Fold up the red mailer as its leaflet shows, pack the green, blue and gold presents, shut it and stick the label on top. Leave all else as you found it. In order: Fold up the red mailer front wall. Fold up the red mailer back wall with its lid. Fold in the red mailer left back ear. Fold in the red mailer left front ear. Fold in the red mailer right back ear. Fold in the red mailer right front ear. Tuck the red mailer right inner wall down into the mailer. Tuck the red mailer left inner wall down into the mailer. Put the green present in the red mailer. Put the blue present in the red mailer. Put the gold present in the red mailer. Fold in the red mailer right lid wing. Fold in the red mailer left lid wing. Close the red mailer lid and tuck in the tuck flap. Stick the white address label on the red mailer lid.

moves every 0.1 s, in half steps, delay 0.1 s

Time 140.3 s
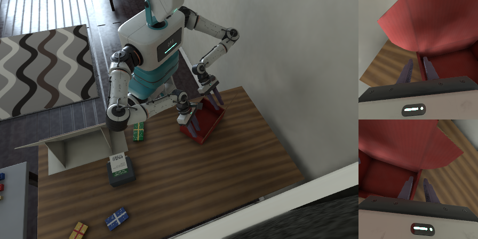C559 R530738374538590478458496409036e445658346 L569742423552573456432505427037e581681509

R469470516503482513500 L467454535537520530500
L468458533534520528500e506450505
L481476521521512519500e503466503
R500504500e503494500 L492492507e503488500
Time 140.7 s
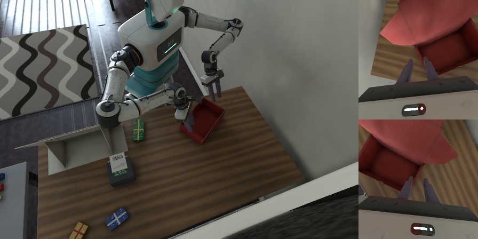C559 R523730377532594486472495404036e440654346 L562732430528592472420506440037e584669511

L499500502502500501500
R500500500
hold
hold
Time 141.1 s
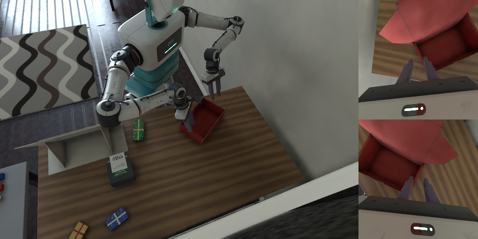C559 R523731377532594486471495404036e440653347 L561731431524594475419505442037e584667512

hold
R499500502
hold
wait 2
R477492512502482510500
